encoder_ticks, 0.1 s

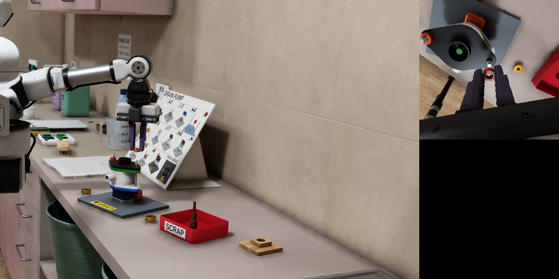R joints -79 110 71 105 65 102 -83, 650 163 1097, 0 0 -100, 77 -63 0, 16. Torso joints 615. Base. Camera -60 -1390 1434, 51 84 -18, 86 -51 6
1150,3300,2853,3243,2790,3208,1107,16,615,0,0,2048

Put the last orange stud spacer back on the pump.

1147,3291,2863,3256,2800,3197,1102,0,615,0,0,2048
